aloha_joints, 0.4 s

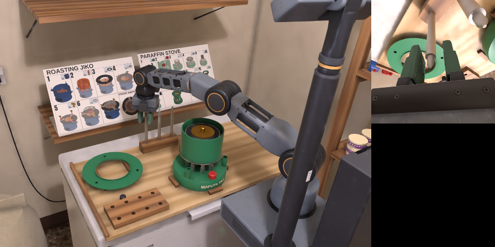R joints -22 62 38 0 80 63, 644 243 181, 0 1 -100, -65 -76 -1, 30. Torso joints 566. Base. Camera -493 789 925, 72 -47 -52, -52 -85 5
[-0.391, 1.090, 0.660, 0.007, 1.389, 1.095, 0.32, 0.566, 0.000, 0.000, 0.000]

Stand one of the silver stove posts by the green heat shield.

[-0.391, 1.101, 0.688, 0.007, 1.348, 1.095, 0.32, 0.566, 0.000, 0.000, 0.000]
